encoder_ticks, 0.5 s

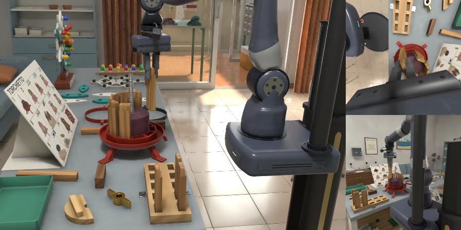R joints 1 14 90 0 76 66, 436 -4 299, 0 1 -100, 92 39 0, 15. Torso joints 517. Base. Camera 516 1128 587, -12 -93 -35, -99 12 2
2060,2205,3074,2053,2915,2799,15,517,0,0,2048

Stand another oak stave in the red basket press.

2267,2254,3049,2046,2893,2477,0,517,0,0,2048
